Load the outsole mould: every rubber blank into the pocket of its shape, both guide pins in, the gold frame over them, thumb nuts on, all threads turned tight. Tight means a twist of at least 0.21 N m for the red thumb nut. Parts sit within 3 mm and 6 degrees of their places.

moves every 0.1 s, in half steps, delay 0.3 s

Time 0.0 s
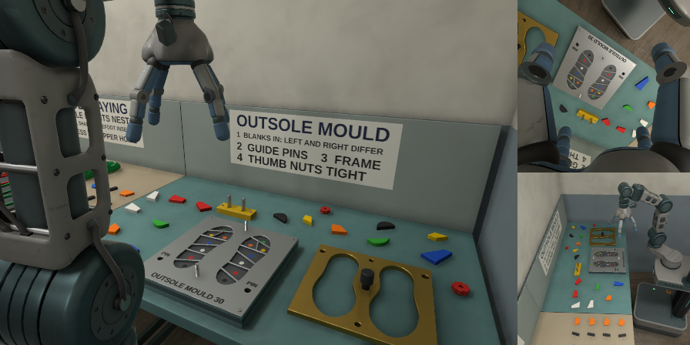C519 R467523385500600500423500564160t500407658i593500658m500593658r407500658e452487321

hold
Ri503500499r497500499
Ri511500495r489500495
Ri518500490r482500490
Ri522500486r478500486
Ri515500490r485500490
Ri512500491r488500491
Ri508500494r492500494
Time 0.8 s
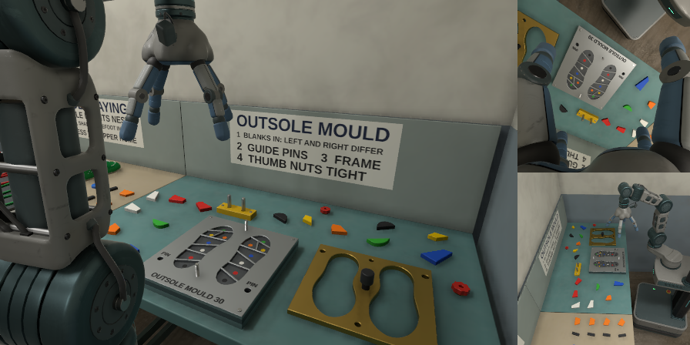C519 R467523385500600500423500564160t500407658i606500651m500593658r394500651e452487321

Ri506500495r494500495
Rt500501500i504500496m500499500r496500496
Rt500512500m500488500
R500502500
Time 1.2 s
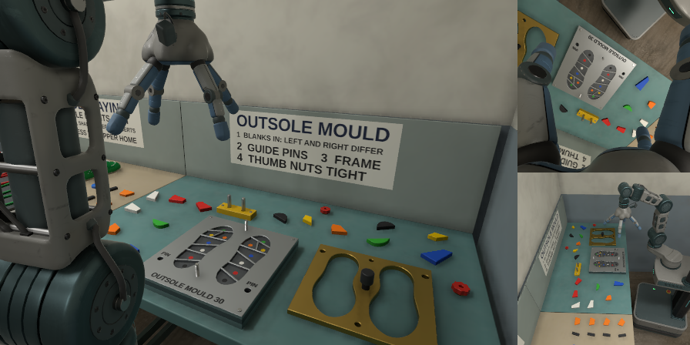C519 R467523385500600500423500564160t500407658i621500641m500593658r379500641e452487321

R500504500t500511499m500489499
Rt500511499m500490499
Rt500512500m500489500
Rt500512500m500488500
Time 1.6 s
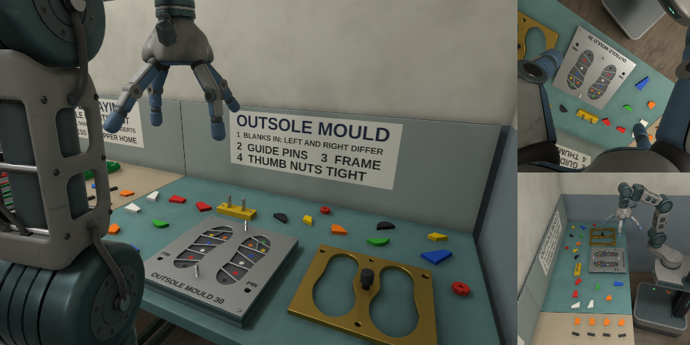C519 R467523385500600500423500564146t500418658i624500638m500583658r376500638e452487321

Rt500513500m500488500
Rt500512500m500488500 B500500499
Rt500512500m500488500 B500500492
Rt500512500m500488500 B500500479
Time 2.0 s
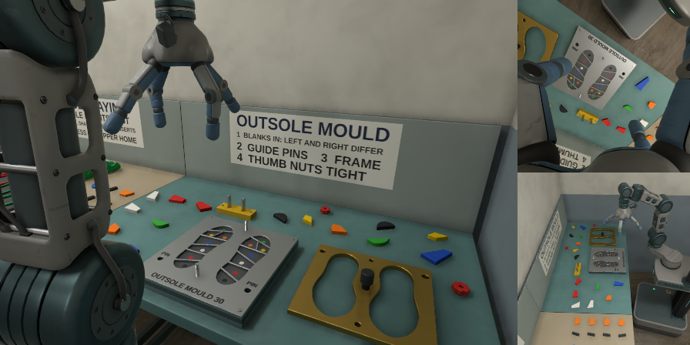C519 R467523385500600500423500564119t500432657i624500638m500570658r376500638e452487321

R502500499t500512500m500488500 B500500464
Rt500505500m500488500 B500500451
Rt500505500m500495500 B500500442
R501500497m500495500 B500500435
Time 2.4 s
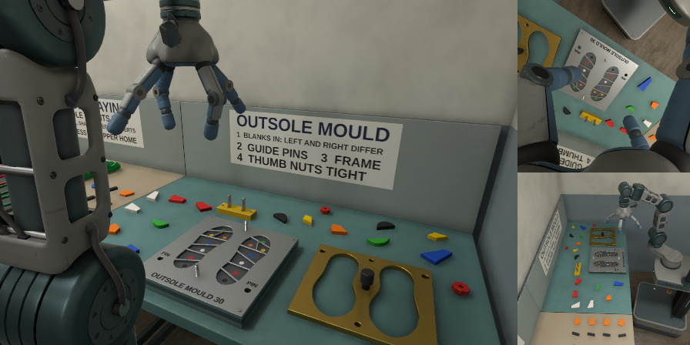C519 R471523383500600500426500567089t500448657i624500638m500556658r376500638e453487319

Rt500504499i500500501m500495499r500500501 B500500430
Rt500511497i498500502m500482496r502500502 B500500427
Rt500504499i500500501m500493498r500500501 B500500428
Rt500498501m500502501 B500500431
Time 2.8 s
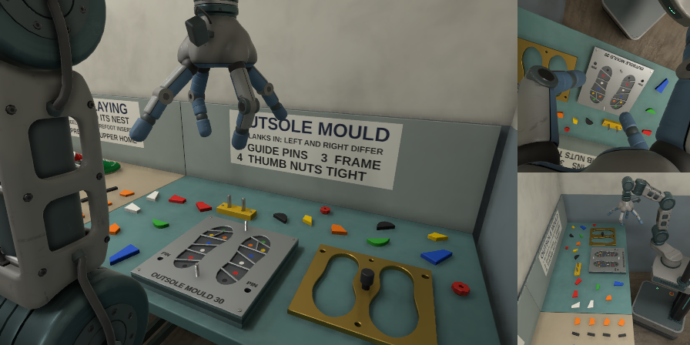C519 R487523368500600500439500579074t500454657i624500638m500548658r376500638e457487310

Ri501500499r499500499 B500500437
B500500445
B500500456
B500500469
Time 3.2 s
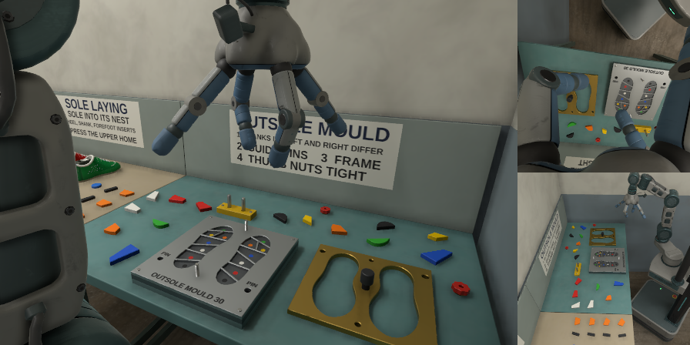C519 R502523348500600500458500591064t500458657i624500638m500541656r376500638e460487298

R499500503 B500500483
B503500495
B514500501
B528500501
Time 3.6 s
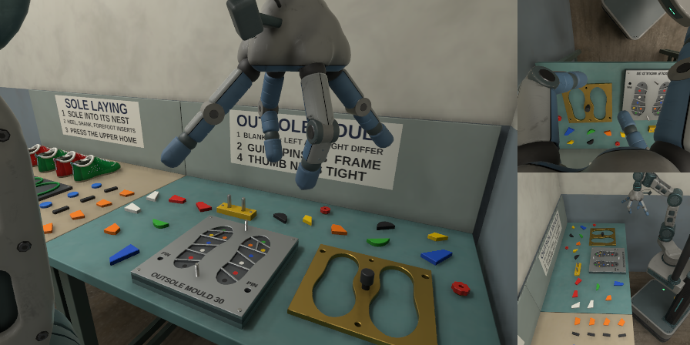C519 R508523335500600500469500595069t500456657i624500638m500544658r376500638e460487289

B537500500
B537500500
B527500500
B512500501
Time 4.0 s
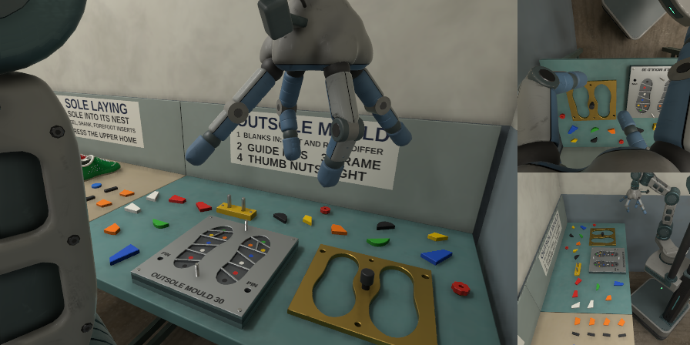C519 R516523338500600500470500595069t500456657i624500638m500544658r376500638e466487291

B503500506
B503500517
B507500529
R502502504 B511500540
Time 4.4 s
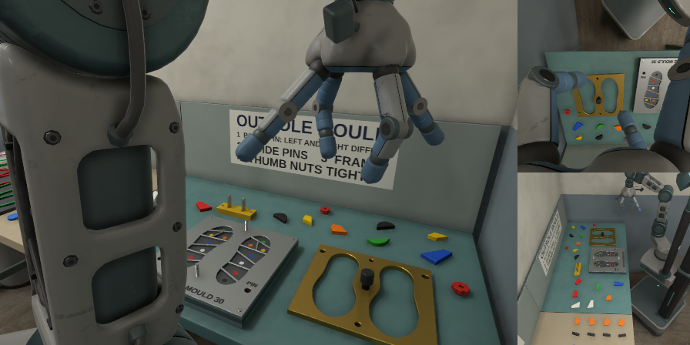C519 R525523341500600500469500595069t500456657i624500638m500544658r376500638e478487295

R499500503 B513501549
B516501557
R499500503 B518501563
B519501568
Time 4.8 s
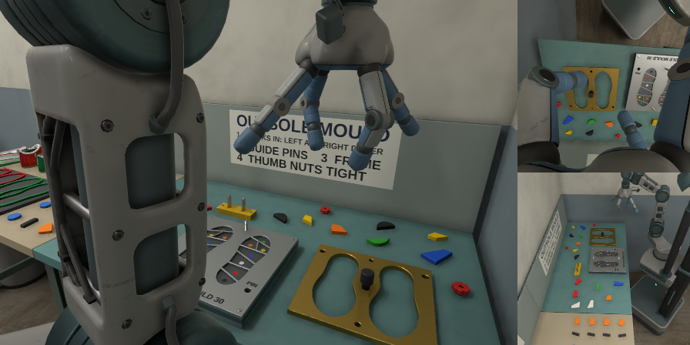C519 R523523352500600500460500592069t500456657i624500638m500544658r376500638e480487300

B520501573
B521502576
B522502577
B521502575
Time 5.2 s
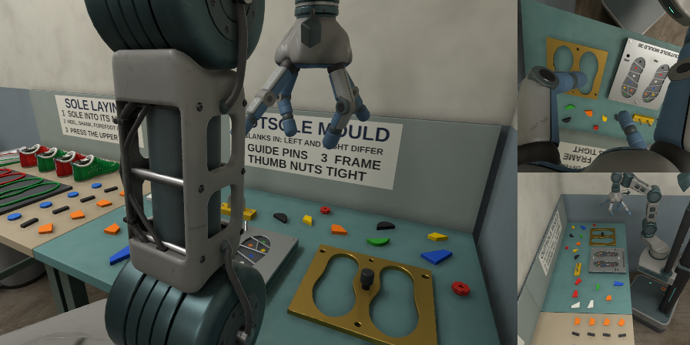C519 R517523375500600500443500582069t500456657i624500638m500544658r376500638e485487315

B520502572
B519502569
B518501563
B516501555
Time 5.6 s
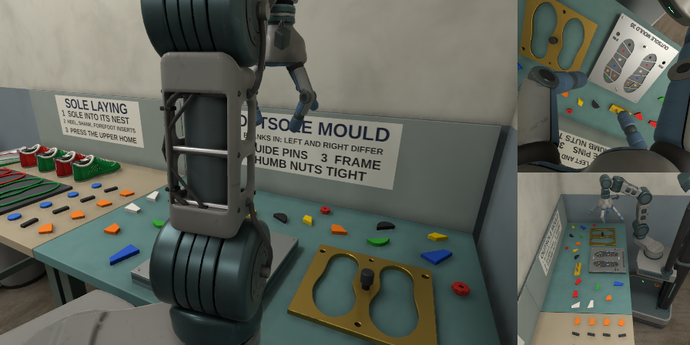C519 R505523400500600500425500566069t500456657i624500638m500544658r376500638e488487334

B514501548
B511501540
R502498499 B508501529
B505501518
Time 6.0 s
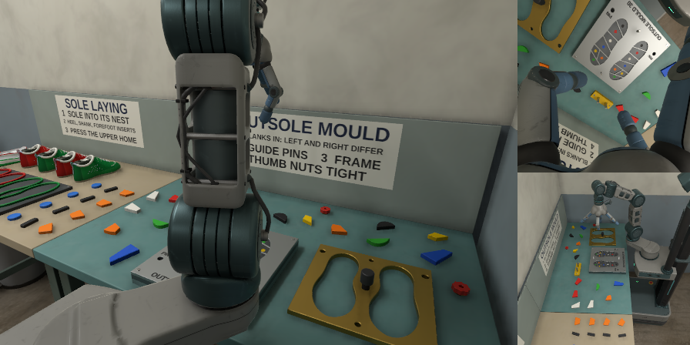C519 R491523417500600500414500551069t500456657i624500638m500544658r376500638e486487350

B502501508
R502500499
hold
hold
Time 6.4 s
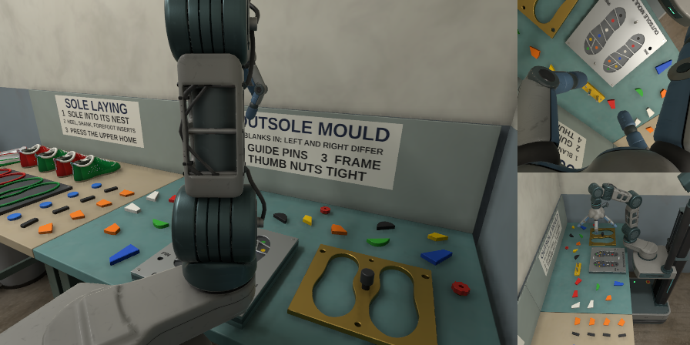C519 R484523424500600500410500544069t500456657i624500638m500544658r376500638e485487357

hold
B500500500
Re509502500
hold
Re514504502
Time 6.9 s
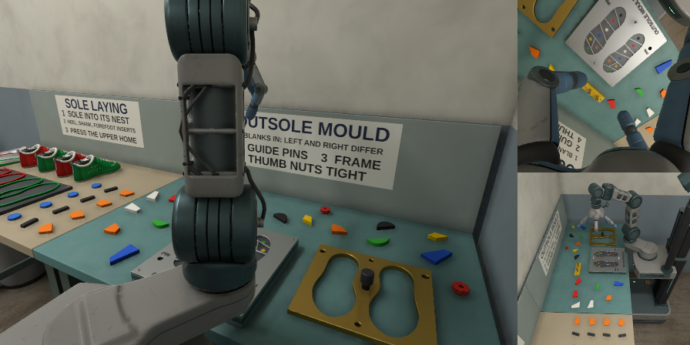C519 R484523424500600500410500544069t500456657i624500638m500544658r376500638e485487358

Rt500502500m500497500
R511508499t500512500m500488500
R523518503498502501500m500488500
R546536505496504502500
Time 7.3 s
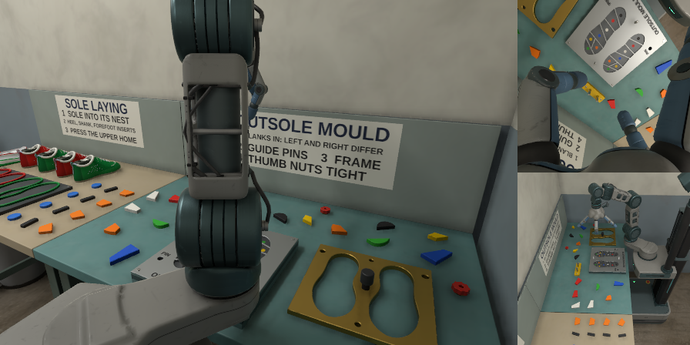C519 R484523424500600500410500544069t500456657i624500638m500544658r376500638e487487358

R567554507495506503500t500509497i498500502m500484495r502500502
R583566508493506503500t500501500i499500500m500498499r501500500e528510509
R588570510493506503500t500510496i498500502m500484493r502500502e530514517
R590570509495508504500t500498501i501500499m500502501r499500499e528516522
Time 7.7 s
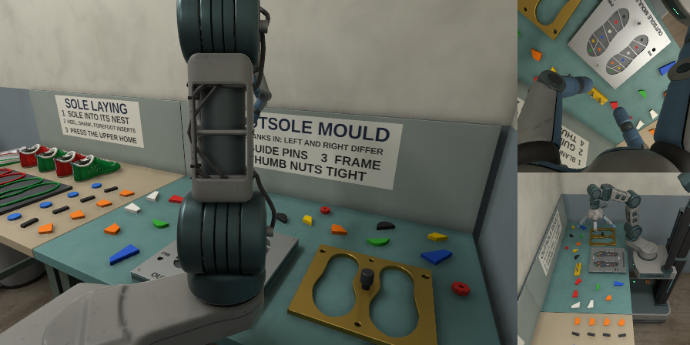C519 R489527424500600499411500545047t500467657i624500638m500533658r376500638e488488358

R588570510495508504500t500506498i498500502m500490497r503500502
R590572509495506503500t500496502i501500499m500505503r499500499
R592574508494506501500t500497502m500507503
R591572511495508503500
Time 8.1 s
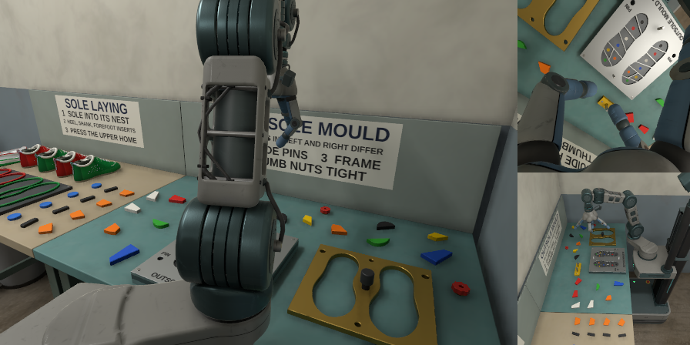C519 R507542426496600493413500550028t500474655i623500639m500522653r377500639e494490362

R588572510495508503500
R590572509495508503500
R588572510495508503500
R588572510493506503500
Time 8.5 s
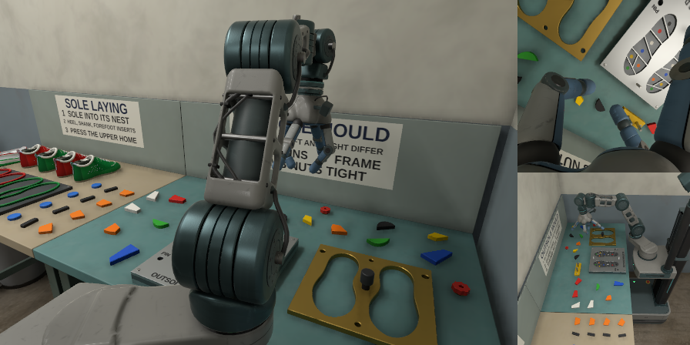C519 R527557428492599489416500554038t500471657i624500639m500527657r376500638e503498371

R588570510495506503500
R581566513497506503500e556546536
R573562510497506503500e558564526
R565560507496506502500e559570523
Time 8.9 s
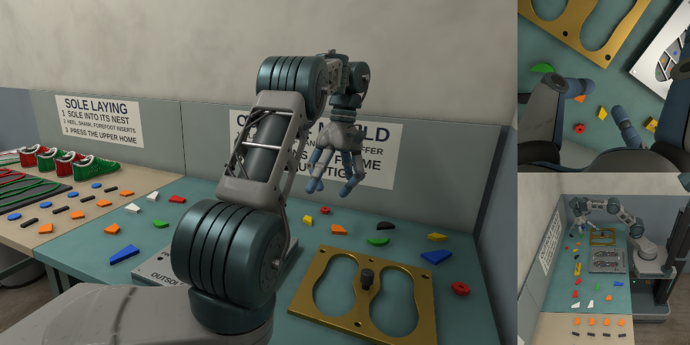C519 R546573430488598484419500558040t500470657i624500638m500529657r376500638e514509381

R561562507496506502500e551580525
R549560506
R531550505498502501500
R515530504
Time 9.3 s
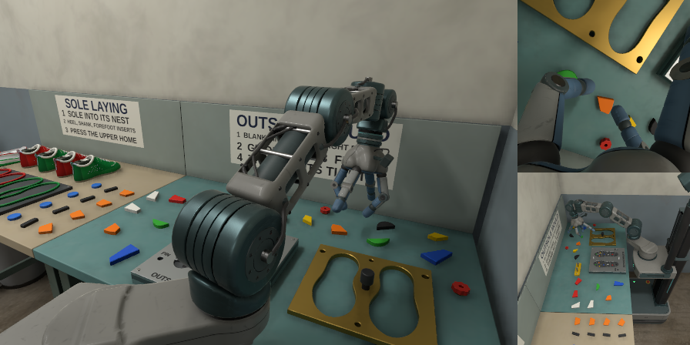C519 R562587431485597481421500562040t500470657i624500638m500529657r376500638e527522387

R505514502
hold
hold
hold
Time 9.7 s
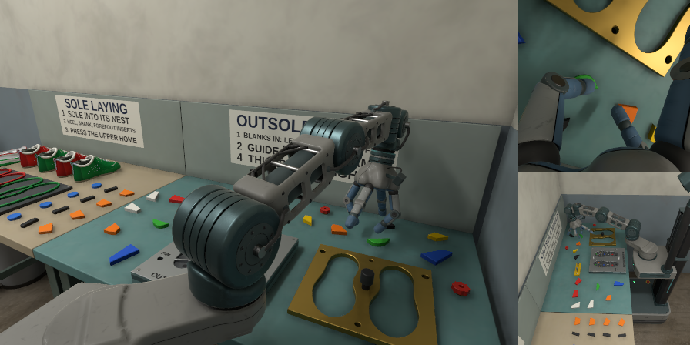C519 R569597432483596479423500563040t500470657i624500638m500529657r376500638e532534392

hold
R501508502
R501516502
R500520500
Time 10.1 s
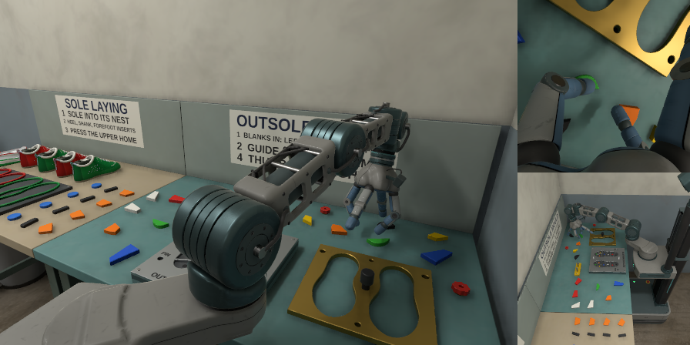C519 R570598432484597480423500563040t500470657i624500638m500529657r376500638e533535391

R499516498
R500508491
R499502483
R502498475
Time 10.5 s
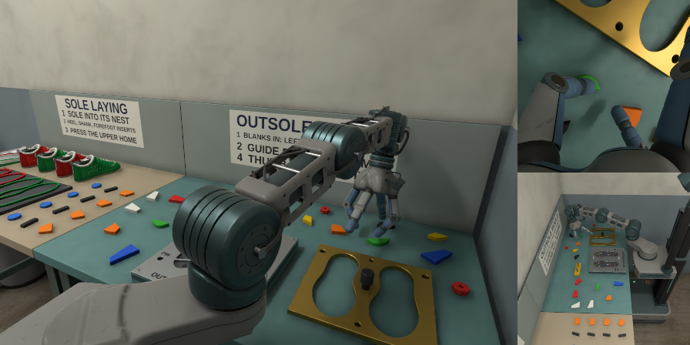C519 R570600432484597480423500563040t500470657i624500638m500529657r376500638e533536391

R500498471
R500500471
R499500470
R501500473
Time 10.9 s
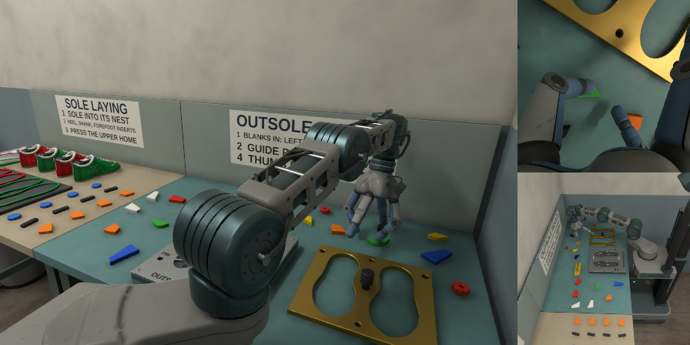C519 R570601429484597480423500563040t500470657i624500638m500529657r376500638e534536388

R500500480
R499500489
hold
hold
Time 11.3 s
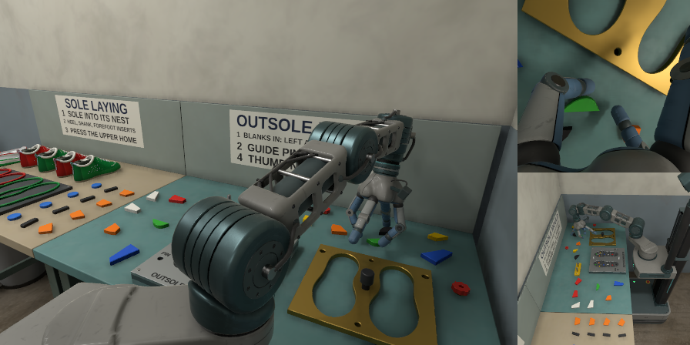C519 R570601423484597480423500563040t500470657i624500638m500529657r376500638e535534381

hold
R501492502
R500482504
R495468504500502500500
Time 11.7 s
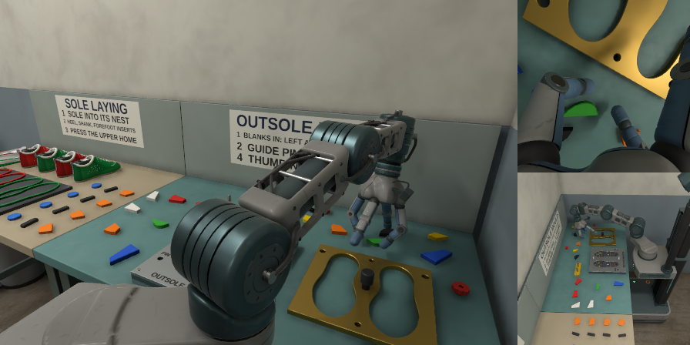C519 R570601422484597480423500563040t500470657i624500638m500529657r376500638e535534380

R493460503
R495472503
hold
R500500500500500500500e508492503
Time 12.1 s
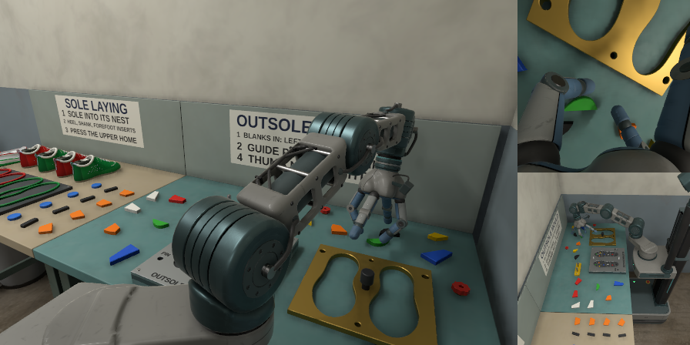C519 R569596423483597480423500564040t500470657i624500638m500529657r376500638e534530381

Re513494505
hold
R500500500e507498510
Rt500499500m500502500e509500514
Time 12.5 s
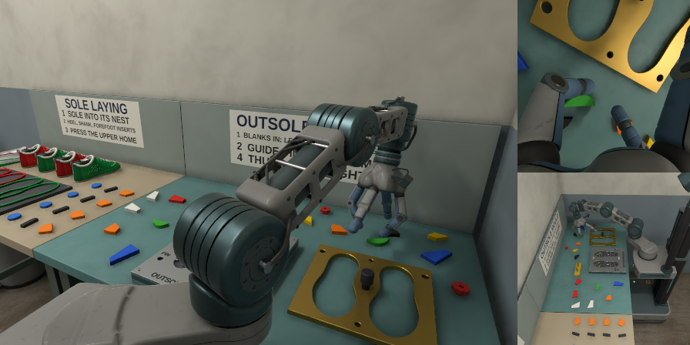C519 R569594423484597480423500564040t500470657i624500638m500529657r376500638e534526381

R477486508502508499500t500487500m500513500
R444464521505518496500
R415460530506526493500m500510500
R395478540507532492500
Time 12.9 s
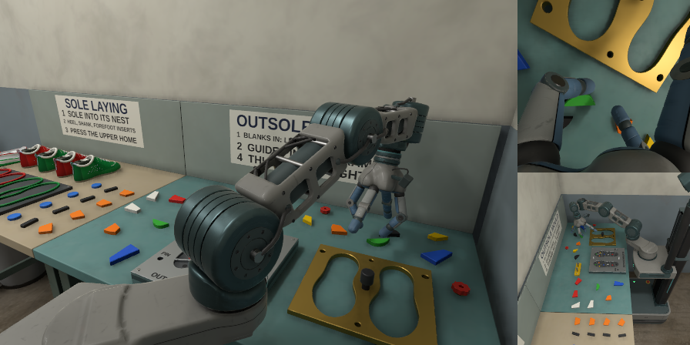C519 R568594423484597480424500565042t500469657i624500638m500530657r376500638e536526383

R386494544508536494500e456492476
R381498544507536492500
R380500546507536492500
R379502547507536492500
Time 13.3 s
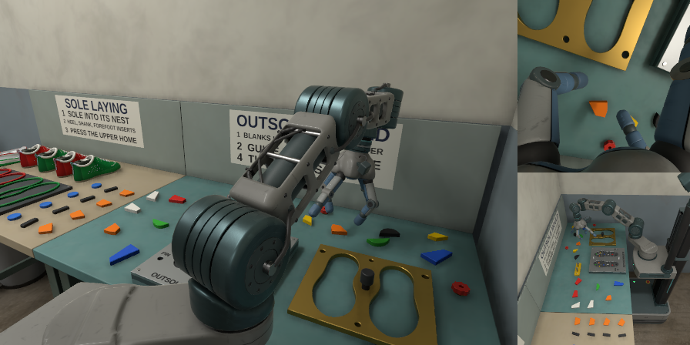C519 R550588431487598488438501579066t500457657i624500638m500542657r376500638e529519379

R380502546507536490500
R381500548504536489500
R381500548504536489500
R383500547504536489500
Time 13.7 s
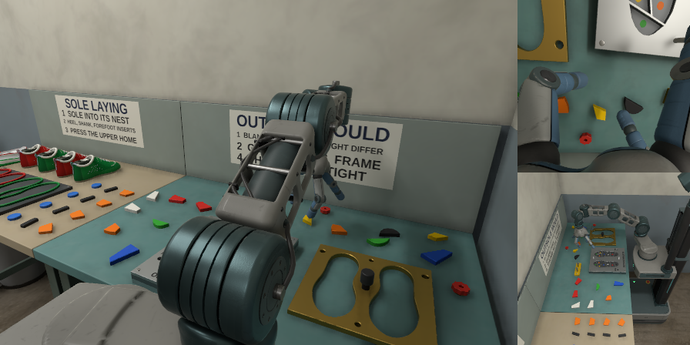C519 R524587441491600496462500592066t500457657i624500638m500542657r376500638e516521376

R382500545501536488500
R382500545501536488500
R381502548501536488500e439560563
R383502547499534487500e442536580
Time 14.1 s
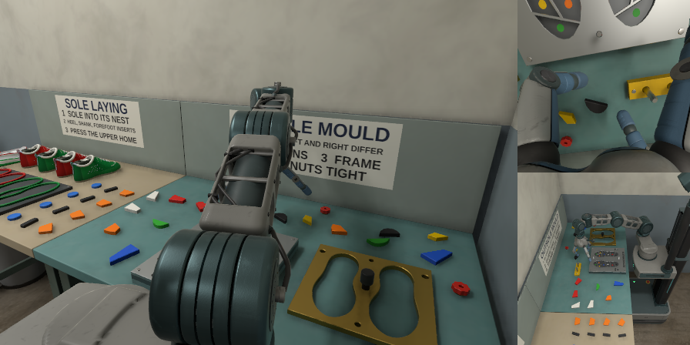C519 R500587451500600500489500599066t500457657i624500638m500542657r376500638e500529380

R384502549499536487500e440516585
R382502550499536487500
R383500547497536488500
R383500547495536489500
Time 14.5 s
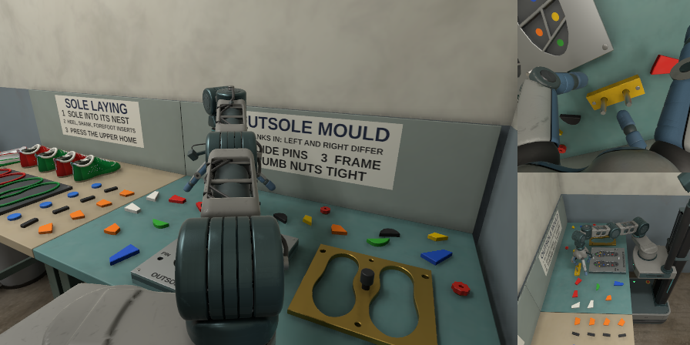C519 R474587461508600498515500599066t500457657i624500638m500542657r376500638e486540393

R381502548497536488500e412460582
R383504547497534488500e409446579
R389514542496532491500e404482568
R403530538497528493500e407516561
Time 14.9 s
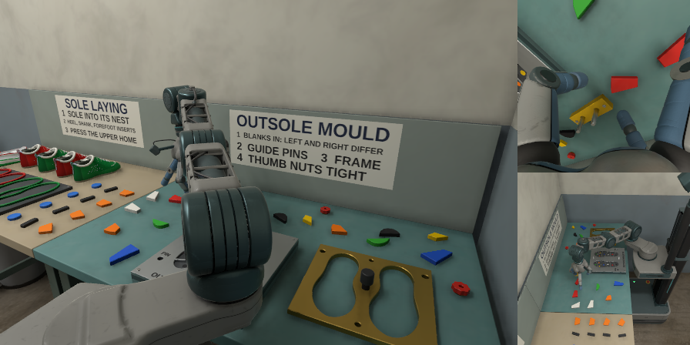C519 R450588471516598492542501591066t500457657i624500638m500542657r376500638e469544411

R431540527497518495500e432526540
R463544515499508498500e467526520
R487532506e491518509
R498516501
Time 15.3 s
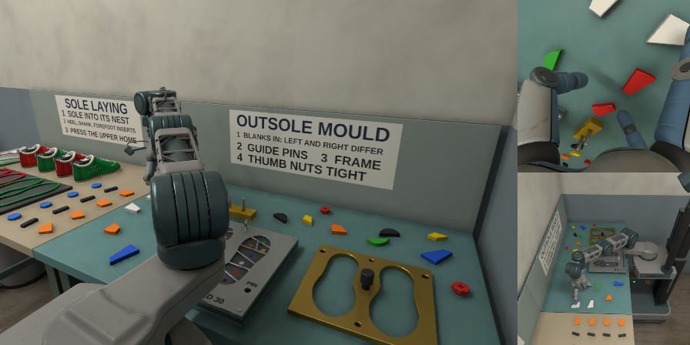C519 R428592479520597484561500579066t500457657i624500638m500542657r376500638e450538427

R500504500502500499500
hold
hold
R499500498
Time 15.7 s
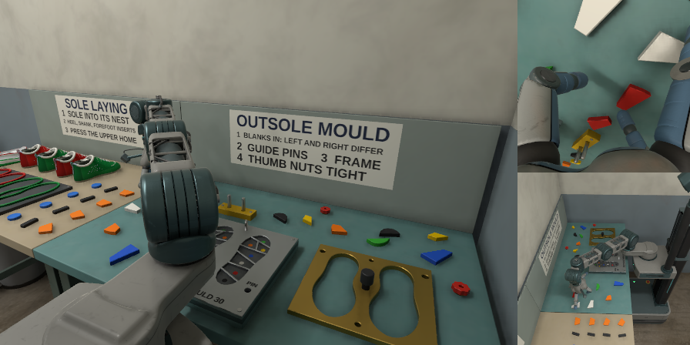C519 R425598480520597483563500578066t500457657i624500638m500542657r376500638e445542430

R497508499
R497516499
R500518500
R504514498
